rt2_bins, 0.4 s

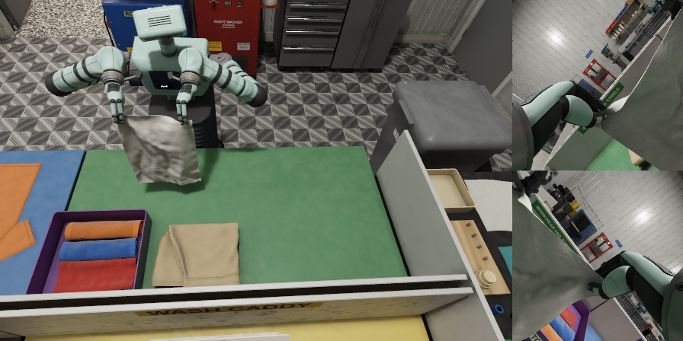R 585 -69 1223, 51 1 -86, 84 20 50, 0, tips 14 35 103, 18 46 105, 3 47 104. L 584 133 1224, 50 0 -87, -87 8 -49, 0, tips 14 -35 103, 18 -47 106, 4 -44 105. Base. Camera 1296 312 1953, -58 5 -81, 2 100 5

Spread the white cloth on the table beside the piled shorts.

0 135 142 148 134 124 116 255 128 128 128 128 128 128 128 128 128 136 143 147 127 122 130 255 128 128 128 128 128 128 128 128 128 128 128 128
